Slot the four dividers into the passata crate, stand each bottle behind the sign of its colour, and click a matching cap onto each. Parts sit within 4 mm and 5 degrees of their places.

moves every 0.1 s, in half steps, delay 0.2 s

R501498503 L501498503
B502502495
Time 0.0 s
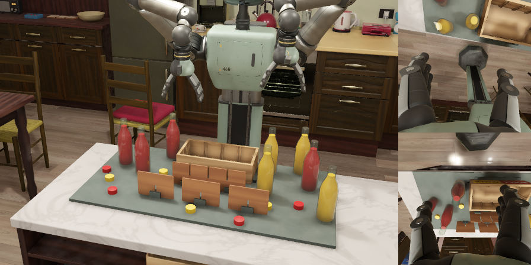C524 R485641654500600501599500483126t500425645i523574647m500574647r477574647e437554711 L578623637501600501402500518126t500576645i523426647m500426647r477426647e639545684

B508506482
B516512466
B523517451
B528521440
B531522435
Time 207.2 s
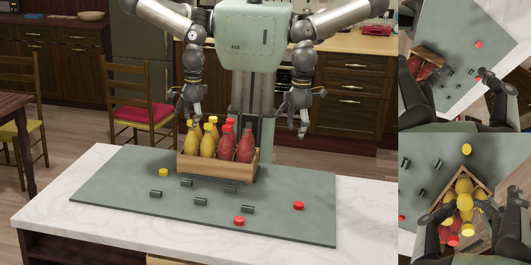C524 R496653620499600502451498587026t500478644i523585642m500522646r477578645e441551656 L579640574500600501524501403053t500536645i523398629m500466647r477398629e640544612

R499502502t500508497m500487496
R499506502t500499500m500500501
Rm500500499
Rt500499500m500500499
Rm500500499
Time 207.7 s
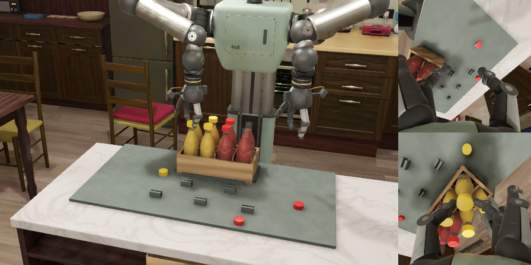C524 R496654620499600502451498587030t500476644i523585642m500524646r477578645e441551656 L579640574499600501524501403053t500536645i523398629m500466647r477398629e640544612

R501496503t500498500m500502500
R501482503t500493500i500506496m500506500r500508496
R499470506502500501500t500487500i500509494m500511501r500514492
R494470517509500504500t500490501i500513491m500509501r500514492e513476501
R487478529516500508500i500512491m500505501r500513491e523468497
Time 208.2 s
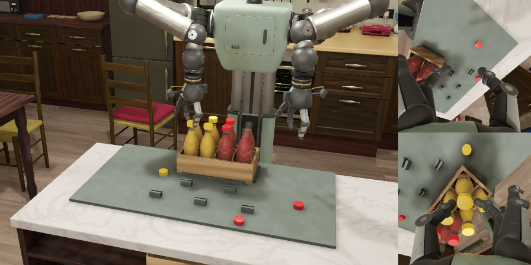C524 R495650620498600503451496587045t500468644i523591639m500531646r477587640e441550657 L579640574500600501524501403053t500536645i523398629m500466647r477398629e640544612

R481488535512500508500r500511492e510470507
R481500537t500499500i500505495r500509493e492484516
R485510528r500506495
R492516512i500502498
R497520505i500504496r500502498
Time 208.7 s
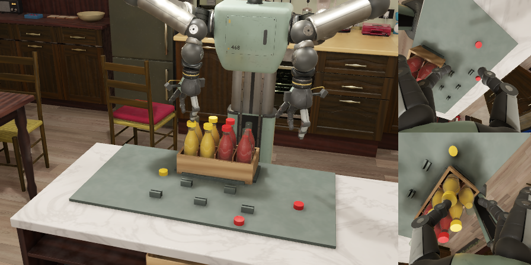C524 R491649628494599509451489587052t500464645i523599632m500534647r477601631e441544660 L579640574499600501524501403053t500536645i523398629m500466647r477398629e640545612

R498526504i500504496
R496532505
R494534508
R493534510t500496503
Rt500495504
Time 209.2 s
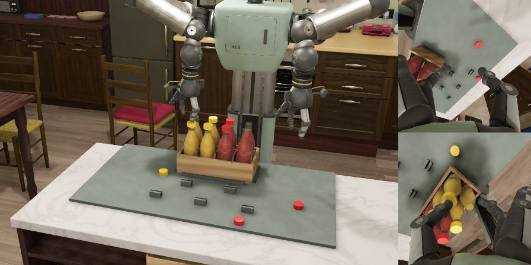C524 R492650627496600506451493587048t500468642i523598633m500534647r477602629e440545660 L579640574499600501524501403053t500536645i523398629m500466647r477398629e639545612

Rt500493504i500504496
hold
R492530512t500491505
R492524512t500490505
R492516512t500490505i500504496
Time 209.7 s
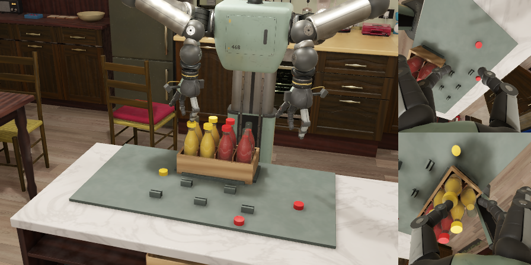C524 R492650627497600505451494587048t500468643i523598633m500534647r477602629e439546661 L579640574499600501524501403053t500536645i523398629m500466647r477398629e639545612

R493504510t500490504
R497494507
R497480503
R495470497i500504496
R484480488t500503498
